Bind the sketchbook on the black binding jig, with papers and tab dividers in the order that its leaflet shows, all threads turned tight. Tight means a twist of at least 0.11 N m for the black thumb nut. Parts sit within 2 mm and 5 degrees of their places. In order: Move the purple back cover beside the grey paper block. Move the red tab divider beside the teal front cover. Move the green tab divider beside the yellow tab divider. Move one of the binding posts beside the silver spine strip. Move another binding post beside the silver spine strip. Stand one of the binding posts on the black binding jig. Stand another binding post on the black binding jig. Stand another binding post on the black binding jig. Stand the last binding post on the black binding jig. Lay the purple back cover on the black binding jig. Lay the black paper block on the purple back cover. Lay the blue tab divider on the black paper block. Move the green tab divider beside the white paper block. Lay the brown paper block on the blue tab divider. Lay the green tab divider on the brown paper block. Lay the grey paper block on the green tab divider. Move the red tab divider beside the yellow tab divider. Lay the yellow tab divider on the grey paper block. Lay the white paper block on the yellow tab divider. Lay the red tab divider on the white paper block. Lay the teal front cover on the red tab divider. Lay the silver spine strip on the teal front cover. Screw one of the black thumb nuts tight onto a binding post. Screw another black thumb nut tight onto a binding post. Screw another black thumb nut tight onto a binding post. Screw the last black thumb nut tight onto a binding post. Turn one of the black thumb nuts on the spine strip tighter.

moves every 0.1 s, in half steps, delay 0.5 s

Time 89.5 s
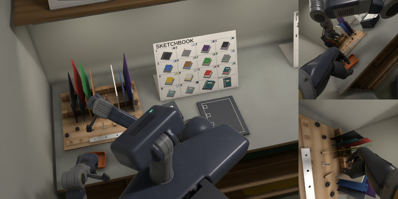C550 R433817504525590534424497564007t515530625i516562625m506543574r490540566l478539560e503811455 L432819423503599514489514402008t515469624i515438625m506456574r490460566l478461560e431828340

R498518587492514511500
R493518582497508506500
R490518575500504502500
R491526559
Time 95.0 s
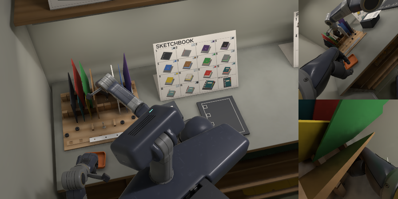C550 R432842542515598510445500583000t515539623i517554625m506543572r490540563l479539557e497799463 L432819424503599514489514402008t515469624i515438625m506456574r490460566l478461560e431828340

R500496498
R500488498
R501476496m500500501r500501501l500500501
R502456498e502488512
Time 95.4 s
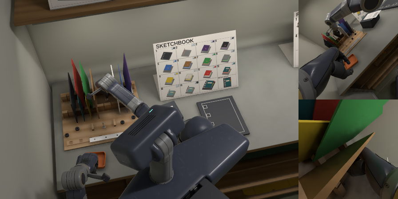C550 R432842542515598510445500583000t515539624i516555625m506544568r490540560l479540554e497799463 L432819424503599514489514402008t515469624i515438625m506456574r490460566l478461560e431828340

R502440498e501482516
R500424498
R503414494
R509426471
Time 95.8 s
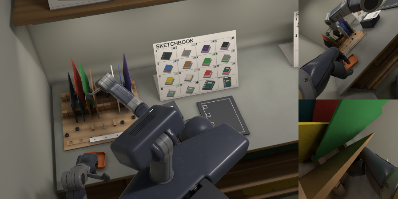C550 R432840542515598510445500583000t515539623i516555625m506544567r490541559l479540554e497798463 L432819424503599514489514402008t515469624i515438625m506456574r490460566l478461560e431828340

R513446443
R519472420t501504499i501497499
R521492406498498500500t501505499i501496499m500500499r499500499l500500499
R526508399498492500500t501506499i501495499m500501498r499500498
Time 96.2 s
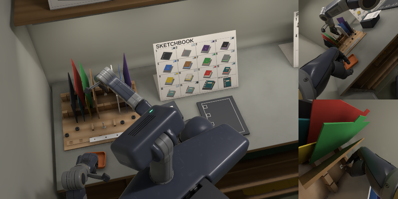C550 R432826542515598510445500583000t515539623i516555625m506544568r490542560l479540555e497794467 L432819424503599514489514402008t515469624i515438625m506456574r490460566l478461560e430828340

R531512396500488500500t501506498i501493498r500501497l500501498
R535514394498488498500t501507497i501492497m500500497
R538516399498486498500i501492497m500500497r500501498l500501498
R551528419498482500500t501508498r500501498
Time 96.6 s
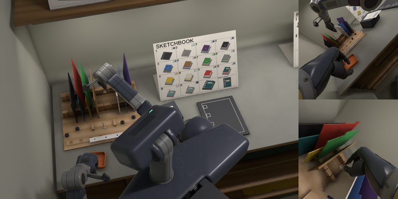C550 R435816529514598510445499583000t515539623i517555625m506544568r490542560l479540555e501803462 L432819423503599514489514402008t515469624i515438625m506456574r490460566l478461560e430828340

R568538444498476500500i501494498m500501499
R578546478498472498500t500505499
R576550506498474498500t499499501i499501501m500499511r500497510l501498508
R547532509498486500500t500501501i500499501
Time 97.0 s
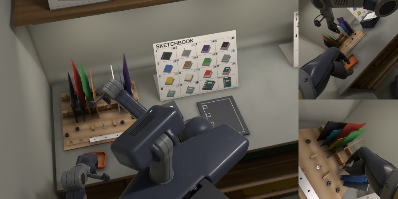C550 R441819507513598512438499578000t516540623i517554625m506544565r490542558l478541553e508816452 L432819423503599514489514402008t515469624i515438625m506456574r490460566l478461560e430828340

R516510503500496500500t500502501i500498501
Rt500503499i500497499r500500502
Rt501508497i502491497m500500498r500501498l500500499
Rt501506498i501494498m500500497r500500497l500500497
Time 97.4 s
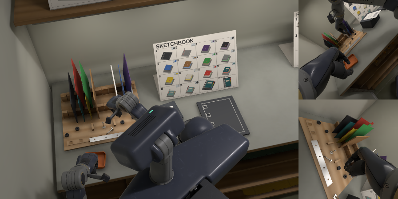C550 R456827498511598513425500566000t515542623i517553625m506545563r490543556l478541552e521825439 L432819423503599514489514402008t515469624i515438625m506456574r490460566l478461560e430828340

Rl501500498
R498492498502494502500t500502499i500497499
R492482497503488505500t500496500i499504500m500500501r500500501l500500501
R488470498505478505500t500489500i499511500m500500503r500500502l500500502
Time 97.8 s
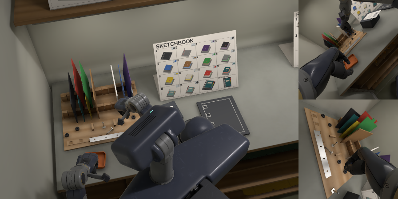C550 R459830499511598514422500563000t515541624i516553626m506544574r490540566l479539559e522826438 L432819424503599514489514402008t515469624i515438625m506456574r490460566l478461560e430828340

R484462497507470507500t500489500
R480458497507466509500i499508500r500500502
R480456497507466509500l500500501
R484462497505472507500
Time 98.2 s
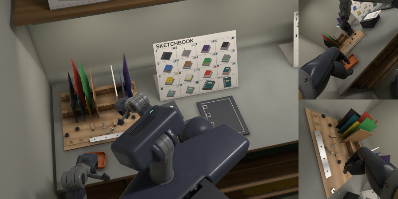C550 R459829499509598515420499560000t515541624i517553626m506544571r490540563l479539557e522826439 L432819424503599514489514402008t515469624i515438625m506456574r490460566l478461560e430828340

R488472498503478507500
R492484497501486504500
hold
hold
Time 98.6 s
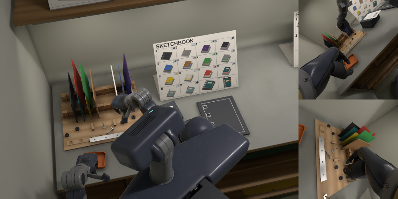C550 R454821499500598521409491540008t515530624i515563626m506544574r490540566l479539559e522824443 L432819423503599514489514402008t515469624i515438625m506456574r490460566l478461560e430828340

hold
hold
B500500499
B499498494
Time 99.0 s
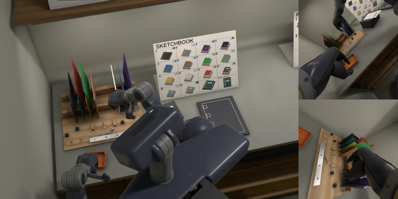C550 R452816498493597523405487527009t515530624i515564626m506544574r490540566l479539560e521822446 L432819424503599514489514402008t515469624i515438625m506456574r490460566l478461560e430828340

B498494485
B498490474
B497487465
B495483457
B494480449
R504498499 B493478441
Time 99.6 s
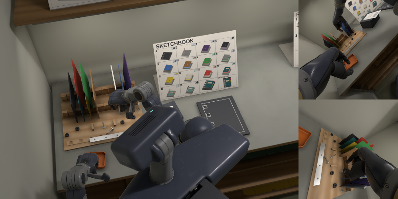C550 R454816499494597523405487528009t515530624i515564626m506544574r490540566l479539560e524822446 L433819424503599514488514402008t515469624i515438625m506456574r490460566l478461560e431828342

B492476435
B492474430
B492473426
B491472423
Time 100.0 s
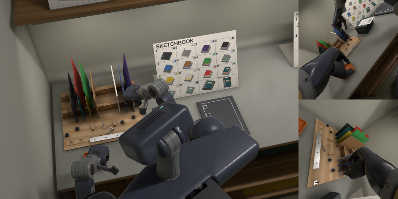C550 R476816507496597523409487539009t515530624i515564626m506544574r490540566l479539560e542822446 L447819435505599513476514404008t515469624i515438625m506456574r490460566l478461560e436828355

B490471421
B490470421
B490470422
B491471423
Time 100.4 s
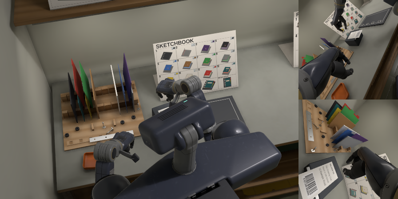C550 R518816514501597523419487557009t515530624i515564626m506544574r490540566l479539560e570822441 L474819450507599512457514411008t515469624i515438625m506456574r490460566l478461560e447828374

B491473426
B492475431
B493477436
B493479442
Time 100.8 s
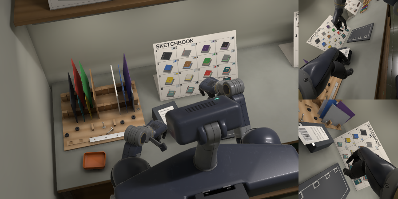C550 R567816511507597522435487575009t515530624i515564626m506544574r490540566l479539560e600822427 L510819459510599510437514423008t515469624i515438625m506456574r490460566l478461560e465828392

B494481450
B496484458
B497487466
B497491476
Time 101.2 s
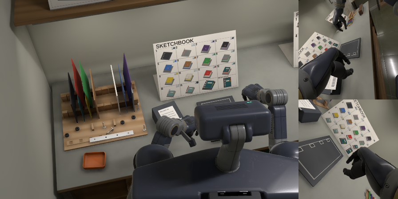C550 R610816499511597520453487587009t515530624i515564626m506544574r490540566l479539560e623822410 L543819460511599508422514439008t515469624i515438625m506456574r490460566l478461560e484828405

B498494486
hold
hold
hold
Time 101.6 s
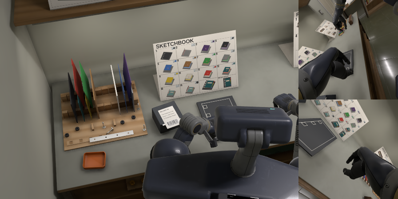C550 R637816485514597519466487593009t515530624i515564626m506544574r490540566l479539560e636822397 L565818457512599506414514451008t515469624i515438625m506456574r490460566l478461560e497828410

hold
hold
R498498498 L498498498
R491502507502494500500 L488498502502500500500
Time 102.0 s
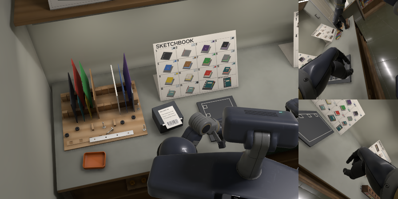C550 R643816481515597518470487594009t515530624i515564626m506544574r490540566l479539560e638822394 L570818455513599505412514455008t515469624i515438625m506456574r490460566l478461560e499828411

R479504515506488501500 L470500507504500503500
R463508527508482503500 L449500514507502505500
R451512539510474504500 L430498521511504508500
R446514544514470504500 L415498525513504508500
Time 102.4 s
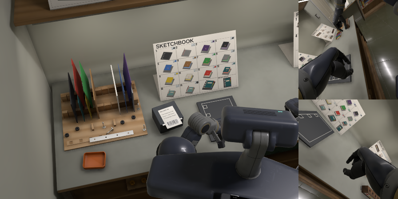C550 R643816481515597518470487594009t515530624i515564626m506544574r490540566l479539560e638822394 L570819456513599505412514455008t515469624i515438625m506456574r490460566l478461560e499828411

R444516544513470506500 L409500526513504510500
R444516544513470506500 L407500528513504510500
R446514546515468504500 L406498530515504510500
R446514546515468504500 L408500530515504510500
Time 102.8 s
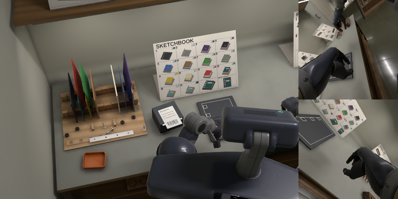C550 R637817486511597523460483590009t515530624i515564626m506544574r490540566l479539560e637822395 L561818458510599510411513456008t515469624i515438625m506456574r490460566l478461560e498829407

R446514546513470506500 L408502530515504510500
R446514546513470506500 L407504528514504512500e478496497
R446514546513470506500 L407508528516504513500e479496495
R446514546514470504500 L408512528518504513500
